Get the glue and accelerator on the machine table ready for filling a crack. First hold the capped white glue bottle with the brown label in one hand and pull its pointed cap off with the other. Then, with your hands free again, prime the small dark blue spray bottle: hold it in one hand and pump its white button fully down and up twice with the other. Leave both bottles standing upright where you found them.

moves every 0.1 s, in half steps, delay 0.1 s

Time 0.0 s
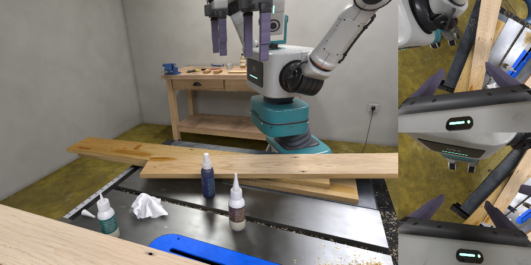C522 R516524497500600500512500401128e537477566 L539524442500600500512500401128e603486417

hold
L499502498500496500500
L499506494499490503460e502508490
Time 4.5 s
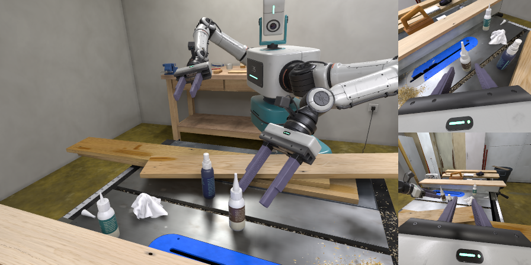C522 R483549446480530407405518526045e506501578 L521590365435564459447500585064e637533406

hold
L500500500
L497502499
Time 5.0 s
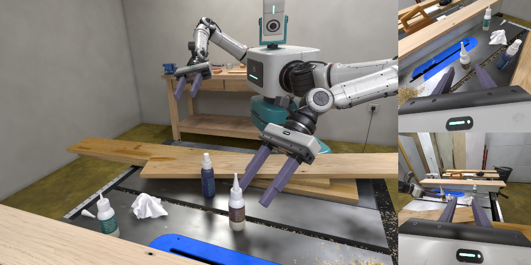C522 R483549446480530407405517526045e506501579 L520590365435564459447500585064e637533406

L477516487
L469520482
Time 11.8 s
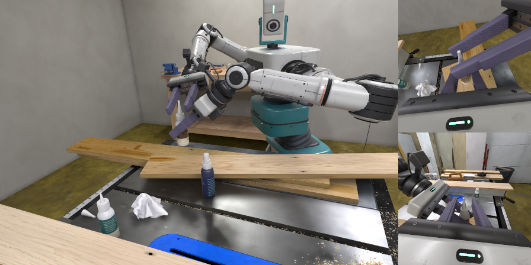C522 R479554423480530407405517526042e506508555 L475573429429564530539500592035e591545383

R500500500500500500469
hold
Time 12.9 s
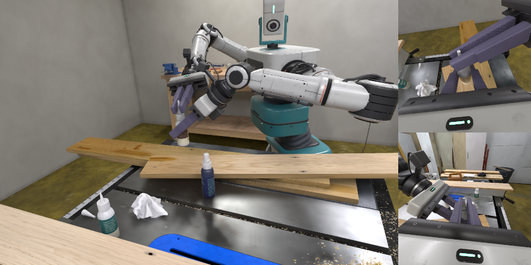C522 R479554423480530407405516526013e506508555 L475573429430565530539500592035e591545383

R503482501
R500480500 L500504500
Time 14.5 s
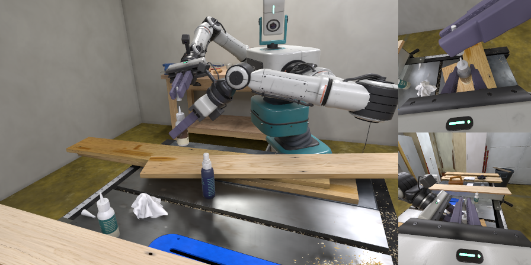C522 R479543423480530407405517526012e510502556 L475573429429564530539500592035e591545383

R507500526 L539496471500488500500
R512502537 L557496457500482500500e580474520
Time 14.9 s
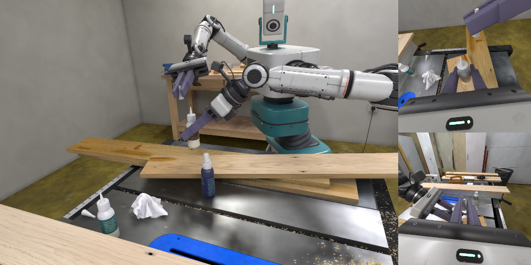C522 R481543429480530407405517526012e509500561 L485573421426564522528500596035e604540385

R511542548502498504500 L585494438500474500500e610478556
R510556546504500503500e476522537 L584494436500474500500
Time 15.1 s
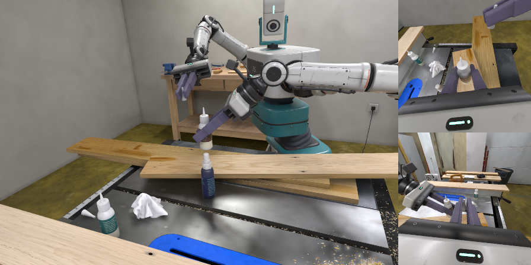C522 R483548436480530407404515525012e507501568 L497572413424564512516500599035e622536393

R512568545504500503500e473530534 L581498434501474497500
R511574544502500504500 L574504433501474497500
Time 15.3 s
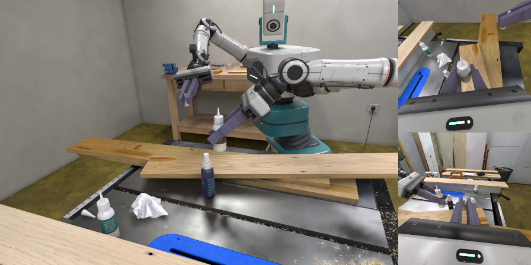C522 R484554440480531407404514526012e506503571 L504571407423564507509500600035e628535397

R511576544502500504500 L553514428499472498500
R511576544504500503500 L534524422500468500500
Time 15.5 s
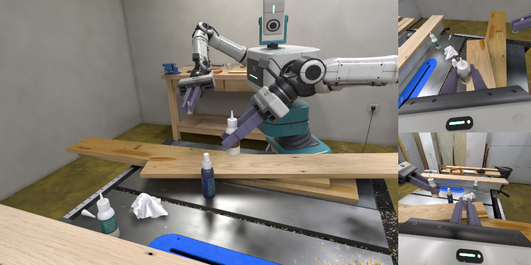C522 R485562445479531407404512526012e502507574 L511572400423564499499500600035e636535404

R509576545504500503500 L512536415500466500500
R511576544504500503500 L497544411499464498500e484480486
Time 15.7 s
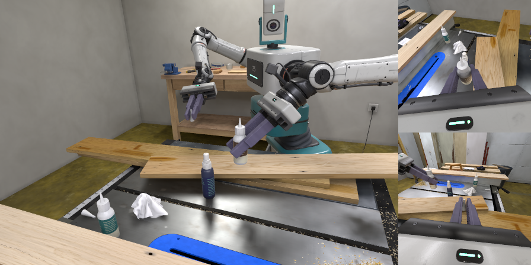C522 R486570450479532408404511526012e500511577 L514575391424564490486499599035e639533408

R511576544503500505500 L490550411499464498500
R510574542 L487550410500464500500
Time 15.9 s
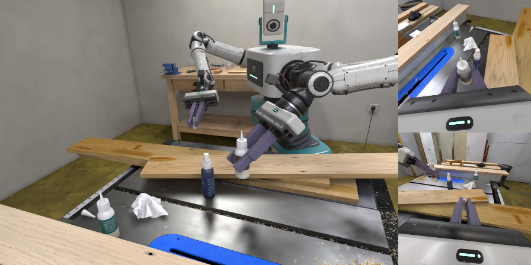C522 R488581456478533408404509526012e496519582 L513582378427565477470500595035e636530405

R510568537504500503500 L488548416498466501500
R508562529 L487546426498470501500
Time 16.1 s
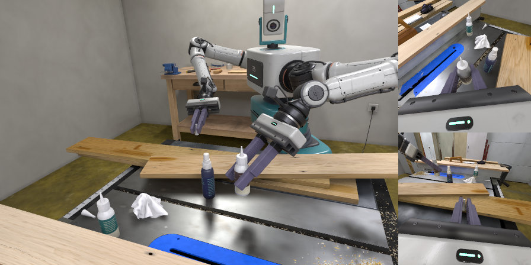C522 R489587460478533408404508526012e495522583 L512586371430564470461499592035e634530403

R506554520501498502500 L486542442500478500500
R502546513 L486536460499486498500
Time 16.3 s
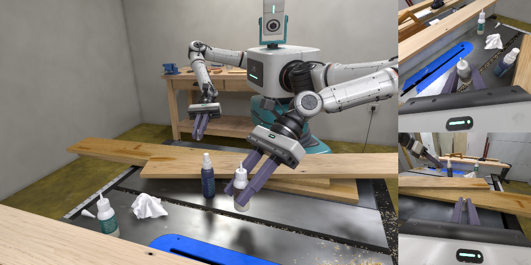C522 R490593462478534409404507526012e494527585 L510591363433564463451499587035e630533399

R501534506 L487528480499492498500
R501526502 L490522489
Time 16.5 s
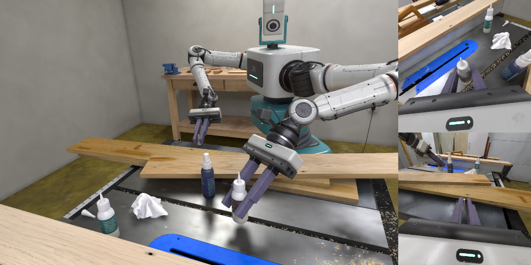C522 R490598464478533408403507525012e493532586 L509595360435565460448500585035e626535396

R500520500 L493516495
R500514500 L495510498
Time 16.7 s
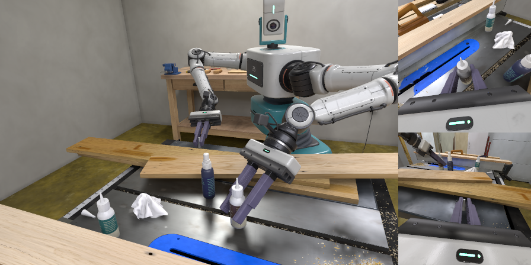C522 R490601464478534408403507525012e492535586 L508597359435565460447500585035e624536395

R500508500
L500502500
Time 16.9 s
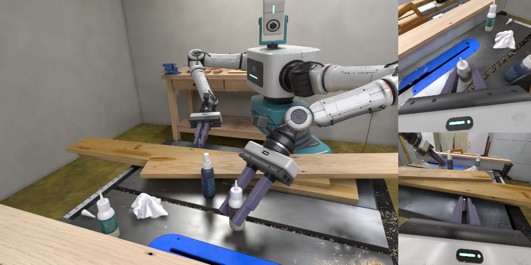C522 R490602464478533408403507525012e492537586 L507598359435565459447500585035e623536394

L500502500500500500500
hold
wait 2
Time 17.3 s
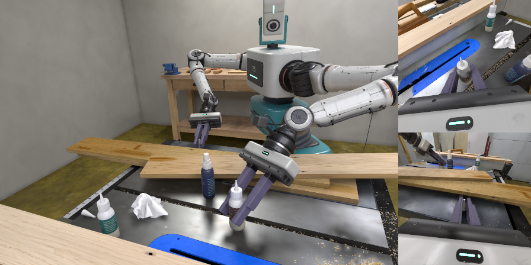C522 R490602464478534408403507525012e492537586 L507598359435564459447500585035e624536394

R500500500500502500524 L500502500500500500529
hold
hold
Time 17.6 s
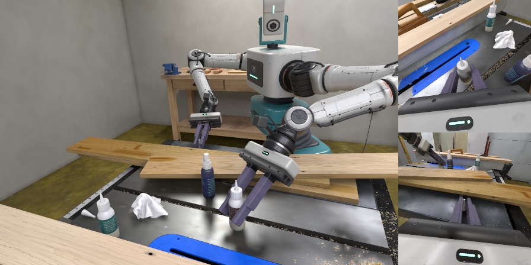C522 R490602464478533408404507526012e492537586 L507598359435564459447500585035e624536394

hold
hold
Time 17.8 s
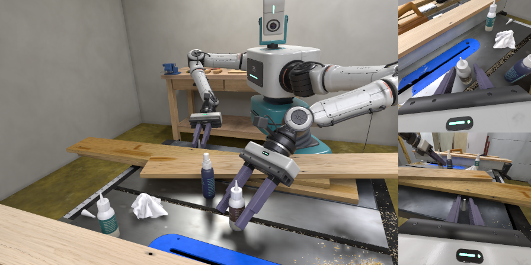C522 R490602464477534409404507526035e492537586 L507598359435564459447500585064e624537394

hold
hold
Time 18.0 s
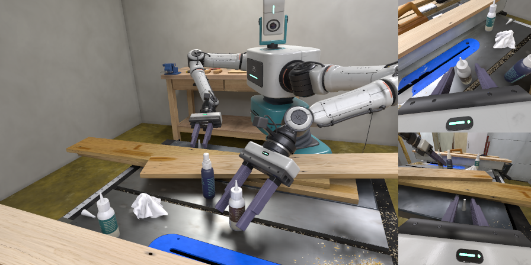C522 R490602464477534409404507526036e492537586 L507598359435564459447500585064e624537394

R500498500 L504494503
R499492503 L511488508
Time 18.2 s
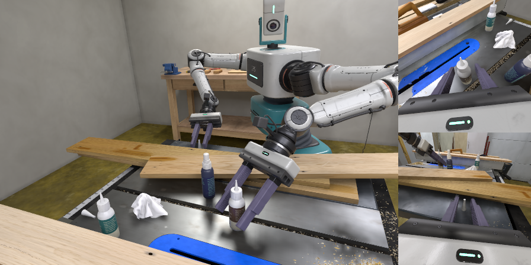C522 R490602464477534409404507526036e492537586 L507598359435564459447500585064e624536394

R502478508 L526476516
R504464512e507460510 L537464524
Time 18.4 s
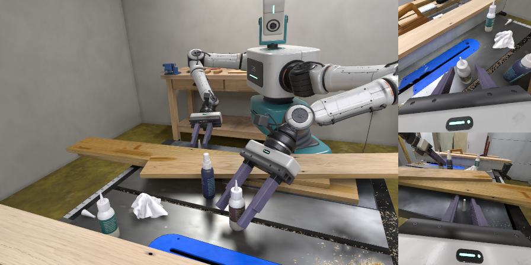C522 R490601464477534409404507526036e492536586 L508597359435564459447500585064e625536395

R505450511498500501500 L539458532500504500500
R505438502496500502500 L535458538500508500488
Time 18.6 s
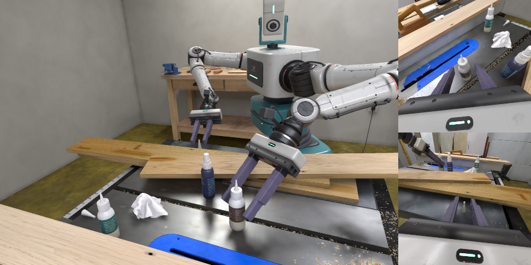C522 R490597465478533408404506526036e493532587 L512593362435564459447500585064e629534398

R505430479491500505500 L520464544500514500500
R503424458486500507500 L503476550500522500500e520484526
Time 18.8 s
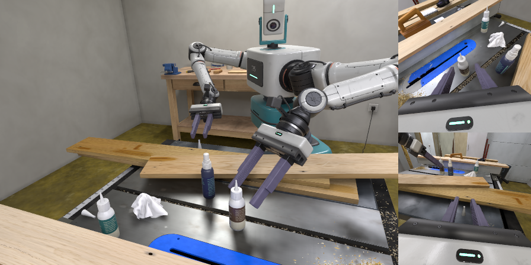C522 R491591465477532408404506526036e494527589 L517588366434564461449500586064e634531403

R503422440482500509500 L485488555500528500500
R503418431480500510500 L473494557501532502500
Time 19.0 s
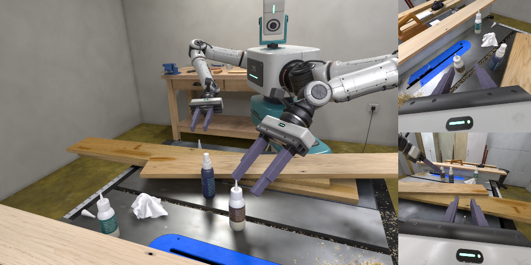C522 R492582461476527407403505526036e495525586 L517586372431564466456501590058e637529406

R503418427480500508500 L469498558502536499500
R501418428480502508500e502496447 L471498558502536499500
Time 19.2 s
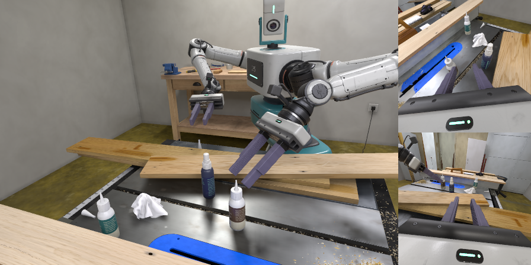C522 R492573453476519405403503525036e495524582 L515585378427564475467500595052e636527407

R503426436480502508500e505496448 L474498554500532500500
R504438446482500509500e505500457 L478498545501526502500
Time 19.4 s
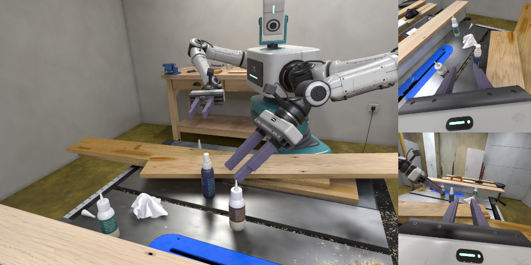C522 R492564445475511404403502526036e495523576 L511585384425565485481500598052e635527405

R502456461488500506500e501506472 L483498533501520502500
R502472477493500504500 L490500521500512500500
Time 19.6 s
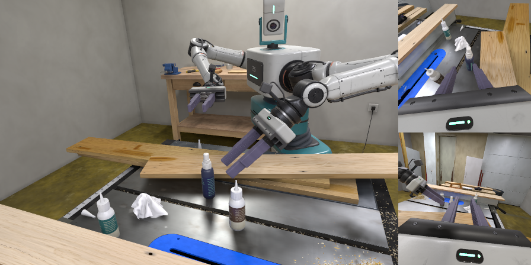C522 R492557439474504403403501526036e495523571 L509584390424564493491500600052e634529404

R500488491
R499496498 L499500503500502500500
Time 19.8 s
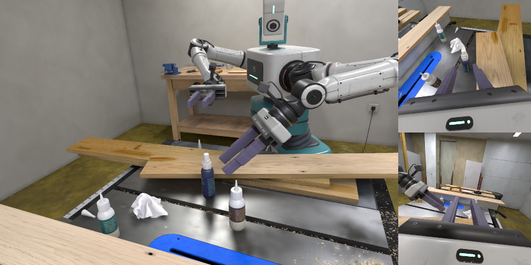C522 R492554436474500403403500526036e496523568 L508584392423564497496500600052e633530403

hold
hold
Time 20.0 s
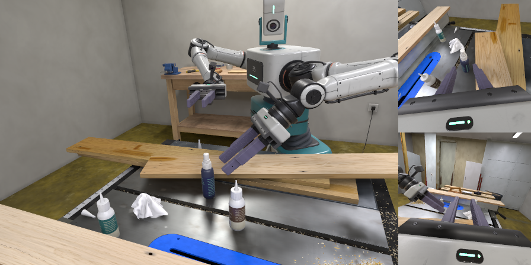C522 R492553436474500403403500526036e496523568 L508584392423564497496500600052e633531403

L495504498
L487510500500500500497
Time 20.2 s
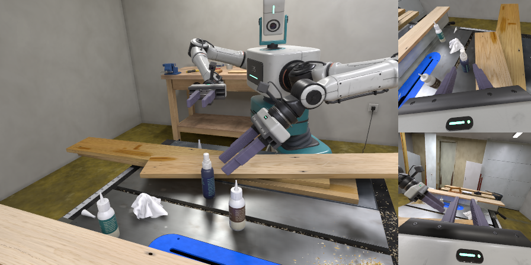C522 R492553436474500403403500526036e496523568 L508584392423564497497500600052e633531403

L477518498
L468524499
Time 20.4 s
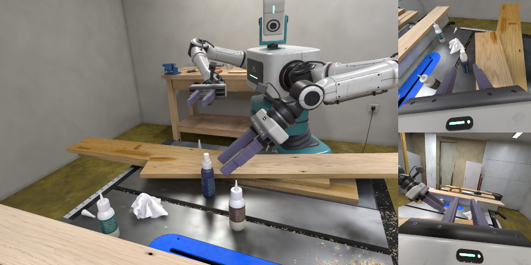C522 R492553436474500403403500526036e496523568 L506585392423564498497500600052e632530402

L459530499
L454534499
